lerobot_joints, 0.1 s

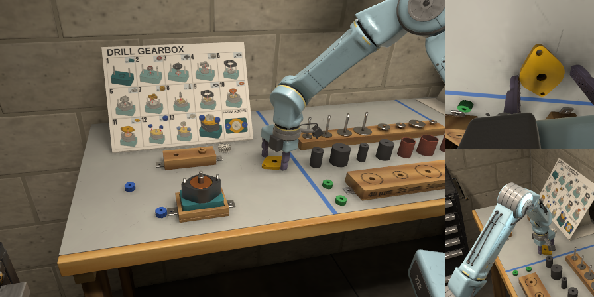R joints 49 39 19 103 -30 48 -76, 477 -300 14, 0 0 -100, 68 -73 0, 70. Torso joints 472. Base. Camera 505 486 506, 15 -85 -50, -98 -18 1
{"j1.pos": 49.0, "j2.pos": 39.1, "j3.pos": 19.0, "j4.pos": 102.9, "j5.pos": -30.5, "j6.pos": 47.8, "j7.pos": -75.7, "grip.pos": 97, "t1.pos": 472.5, "forward.pos": 0.0, "left.pos": 0.0, "turn_left.pos": 0.0}

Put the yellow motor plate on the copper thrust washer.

{"j1.pos": 48.9, "j2.pos": 39.2, "j3.pos": 19.0, "j4.pos": 102.7, "j5.pos": -30.5, "j6.pos": 47.9, "j7.pos": -75.7, "grip.pos": 42, "t1.pos": 472.5, "forward.pos": 0.0, "left.pos": 0.0, "turn_left.pos": 0.0}
